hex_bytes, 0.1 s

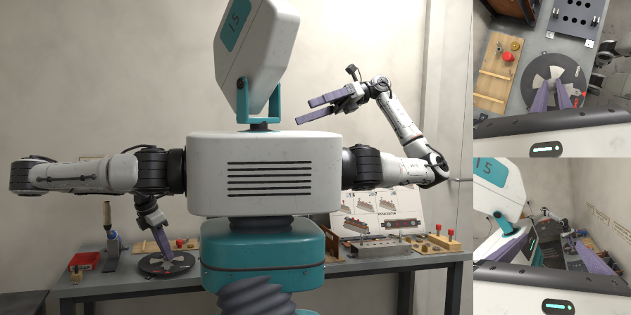R 211 -14 1072, -92 31 -22, -10 36 93, 128. L -226 446 1103, 29 94 20, 56 0 -83, 20. Base. Camera 485, 0 11 99, 100 0 0

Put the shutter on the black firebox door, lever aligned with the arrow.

8008008008008008000007F77FF813800800800FFF800800800
